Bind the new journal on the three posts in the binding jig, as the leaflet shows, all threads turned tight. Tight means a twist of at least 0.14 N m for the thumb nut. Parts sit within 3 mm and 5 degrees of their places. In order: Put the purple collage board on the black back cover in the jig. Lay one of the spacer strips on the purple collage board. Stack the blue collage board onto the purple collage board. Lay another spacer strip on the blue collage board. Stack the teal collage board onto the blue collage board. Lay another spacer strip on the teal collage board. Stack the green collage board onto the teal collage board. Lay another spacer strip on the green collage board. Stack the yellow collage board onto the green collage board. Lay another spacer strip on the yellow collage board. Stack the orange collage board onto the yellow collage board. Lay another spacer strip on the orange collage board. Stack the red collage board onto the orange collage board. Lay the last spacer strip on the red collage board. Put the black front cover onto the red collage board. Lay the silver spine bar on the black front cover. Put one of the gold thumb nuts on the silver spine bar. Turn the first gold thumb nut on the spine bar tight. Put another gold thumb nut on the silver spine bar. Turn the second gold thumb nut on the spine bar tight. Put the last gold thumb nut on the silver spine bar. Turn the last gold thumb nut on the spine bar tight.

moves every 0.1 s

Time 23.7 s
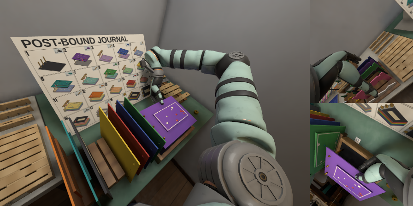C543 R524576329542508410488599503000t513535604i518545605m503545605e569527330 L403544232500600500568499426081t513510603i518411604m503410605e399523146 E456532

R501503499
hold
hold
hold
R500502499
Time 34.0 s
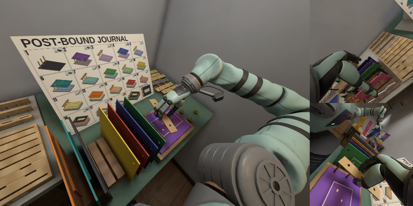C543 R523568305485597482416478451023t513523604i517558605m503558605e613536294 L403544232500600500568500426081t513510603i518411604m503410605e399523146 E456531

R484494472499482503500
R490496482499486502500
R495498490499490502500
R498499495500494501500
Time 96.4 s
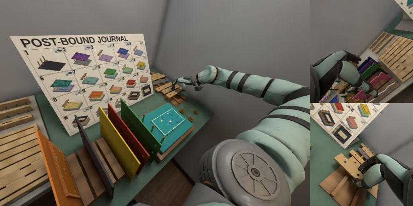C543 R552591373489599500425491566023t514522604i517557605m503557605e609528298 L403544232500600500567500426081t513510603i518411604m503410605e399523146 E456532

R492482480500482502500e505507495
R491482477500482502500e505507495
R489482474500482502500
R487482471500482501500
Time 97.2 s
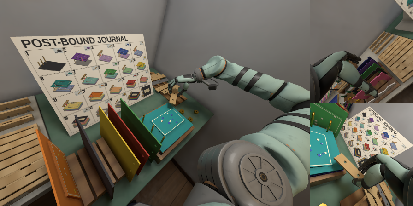C543 R541577350486599494402487518023t514522604i517557605m503557605e613530293 L403544232500600500568500426081t513510603i518411604m503410605e399523146 E456531

R483485464500481501500
R482486463500482502500
R482487461499482502500
R482489461499482502500
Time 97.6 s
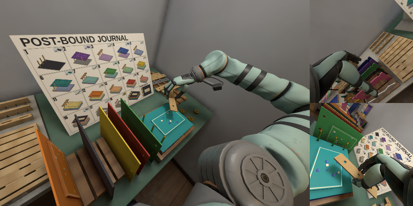C543 R533571334486599490402485490023t514522604i517557605m503557605e614530292 L403543232500600500567500426081t513510603i518411604m503410605e399523146 E456532

R481490461499482501500e497502509
R481491461499482501500
R481492461499482502500
R481494462499482502500
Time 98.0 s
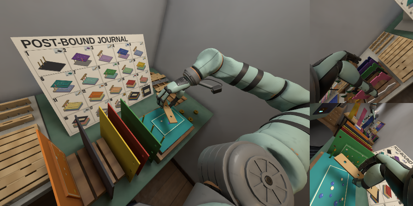C543 R525568318487598486408483465023t514522604i517557605m503557605e612531295 L403544232500600500568500426081t513510603i518411604m503410605e399523146 E456531

R482495464500481501500
R484496467500482501500
R486498472499484502500
R491499481499487502500
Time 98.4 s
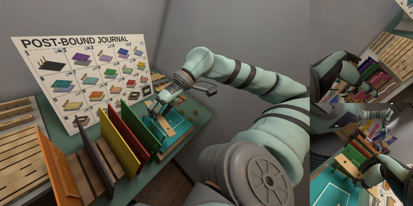C543 R518567304490598483421482441023t514522604i517557605m503557605e607529302 L403544232500600500568500426081t513510603i518411604m503410605e399523146 E456532

R495499489499491501500
R498499495499495501500
R500499498
R501499499500500500500
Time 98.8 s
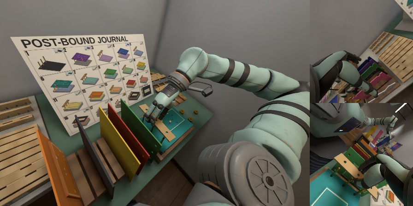C543 R516567301490598481427480435023t514522604i517557605m503557605e605528305 L403544232500600500568500426081t513510603i518411604m503410605e399523146 E456532

hold
hold
R500501499500499500500
R500503499501497500500
R500504500501497500500
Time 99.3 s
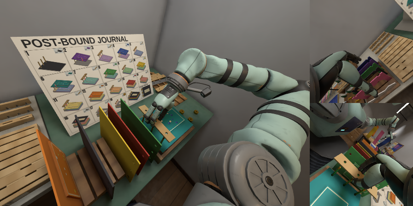C543 R516568301491598482429481433023t514522604i517557605m503557605e604528306 L403544232500600500568500426081t513510603i518411604m503410605e399523146 E456532

R501504500501497500500
R501504499
R500504498500499500500
R500504499
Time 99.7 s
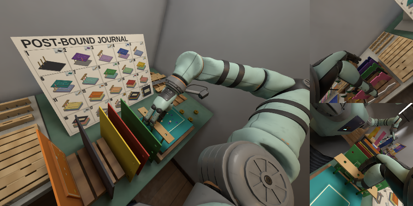C543 R516571301491598482430481431023t514522604i517557605m503557605e604527307 L403544232500600500568500426081t513510603i518411604m503410605e399523146 E456532

R501504500
R501503499e499504502
R501502499
R500502499
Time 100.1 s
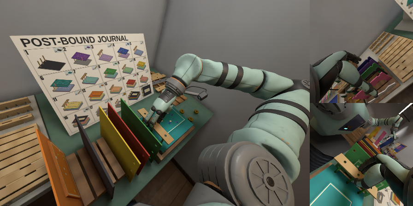C543 R516572301491598482430481431023t514522604i517557605m503557605e604528307 L403544232500600500567500426081t513510603i518411604m503410605e399523146 E456532

R500502499
R501502499
R501502499
R500502499
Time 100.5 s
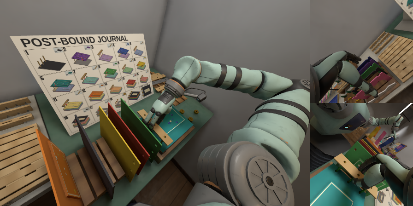C543 R516574301491598482430481431023t514522604i517557605m503557605e604528307 L403544232500600500567500426081t513510603i518411604m503410605e399523146 E456532

R500501500
R501501500
R501502499
R501502499
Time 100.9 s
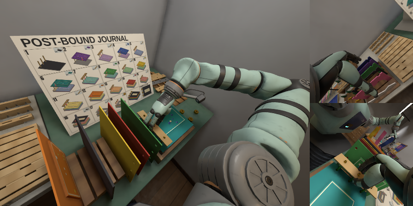C543 R516575301491598482430481431023t514522604i517557605m503557605e604528307 L403544232500600500567500426081t513510603i518411604m503410605e399523146 E456532

R501503499500500501500
R501504499499500502500
R501504500498500502500
R501504500498500502500
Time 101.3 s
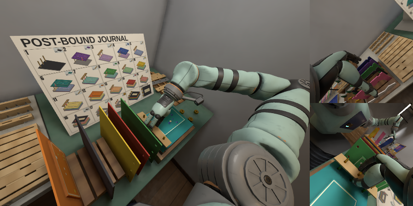C543 R516577301489597480431478431023t514522604i517557605m503557605e604528307 L403544232500600500567500426081t513510603i518411604m503410605e399523146 E456532

R501504500498500503500
R501504500497500504500
R502504500496500505500
R502505500496500504500
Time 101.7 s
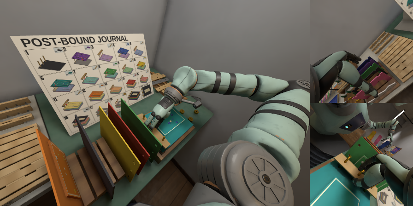C543 R516580301483595475432470433023t514522604i517558605m503557605e604529306 L403544232500600500567500426081t513510603i518411604m503410605e399523146 E456532

R501505500498500502500
R501504500
R501503499500500501500
R501502499
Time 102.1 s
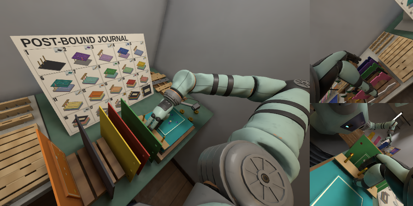C543 R516582301481595474433468433023t514522604i517558605m503557605e604529307 L403544232500600500567500426081t513510603i518411604m503410605e399523146 E456532

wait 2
Rt502516495
Rt501508498i500495499m500497499
Rt499500500i500501500m500501500
Rt500499500
Rt500498500i500502500m500502500
Rt500498500i500502500m500502500
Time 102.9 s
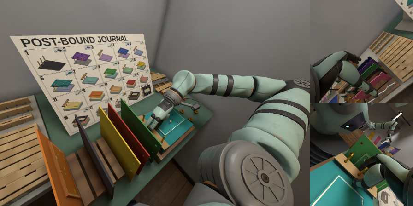C543 R516582301481595474433468433026t514521604i517560605m503559605e604529307 L403544232500600500567500426081t513510603i518411604m503410605e399523146 E456532

Rt500498500m500502500
Rt500497500
hold
R501497499i500499500
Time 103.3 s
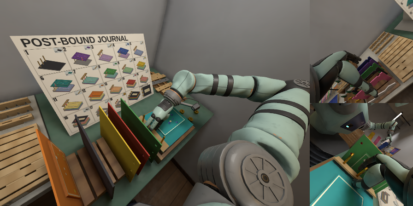C543 R516582301481595474433468433029t514519604i517561605m503561606e604529307 L403544232500600500567500426081t513510603i518411604m503410605e399523146 E456532

R501495499t500497500
R500488499
R500479499t499500500
R500474499
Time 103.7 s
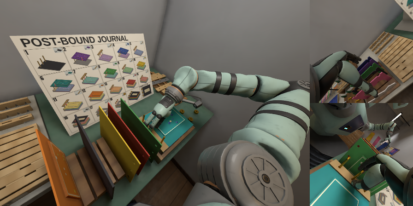C543 R516577301481595474433468433031t514517604i517560605m503561606e605528305 L403544232500600500567500426081t513510603i518411604m503410605e399523146 E456532

R500474499i500501500
R501480499
R501491499499500500500
hold
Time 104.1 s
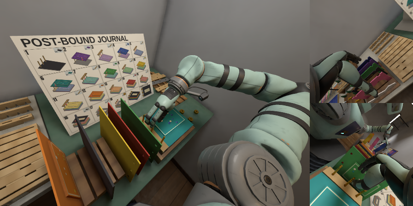C543 R516570301481595473433468433031t513518604i517561605m503561606e606528304 L403544232500600500568500426081t513510603i518411604m503410605e399523146 E456532

hold
hold
hold
R500484502501500497500t500503500i500497500m501496500
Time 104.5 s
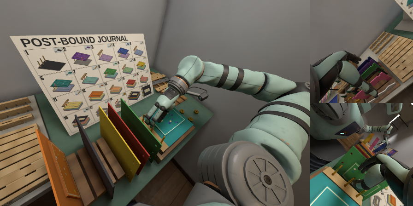C543 R516569301482595473433468433031t513518604i517561605m503561606e606528304 L403544232500600500567500426081t513510603i518411604m503410605e399523146 E456531

R498470504502499493500t500504500i500495500m501494500
R491467504502498490500
R483471503502498487500t500503501i500495500m500496500
R475480501502499487500t500503501
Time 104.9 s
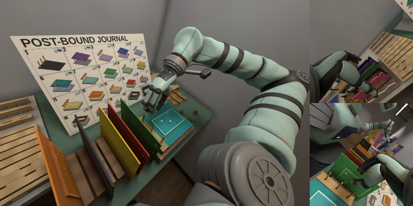C543 R511556303499597476430482431021t513522605i517556605m504555606e598525312 L403544232500600500568500426081t513510603i518411604m503410605e399523146 E456532

R472489498503499487500t499500500i500499500
R476497496503499489500t500506498i500495499m500498499
R484501496502499493500t500502500i501500500m500500499e475491513
R493501498501500497500t500501500
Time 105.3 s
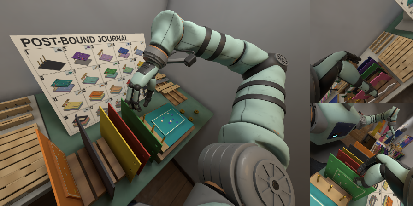C543 R503555302513597479430495429015t513525604i518553605m504554605e585521321 L403544232500600500567500426081t513510603i518411604m503410605e399523146 E456532

Rm500501500
R501499499i500501500
hold
R500500498
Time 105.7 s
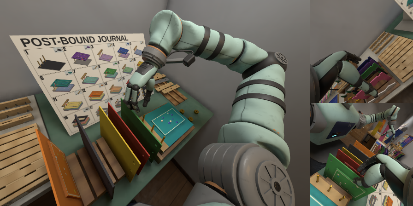C543 R503556302513597480429495429017t513524604i518554605m504554605e583520321 L403544232500600500567500426081t513510603i518411604m503410605e399523146 E456532

R495502493503500496500
R490505489506500493500
R492506492505500495500
R498507497
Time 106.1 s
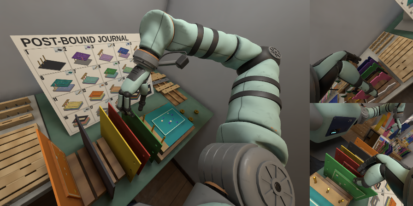C543 R500558300520597485429504429017t513524604i518554605m504554605e579518324 L403544232500600500567500426081t513510603i518411604m503410605e399523146 E456532

R501509499
R502511499
R502511500
R501510500
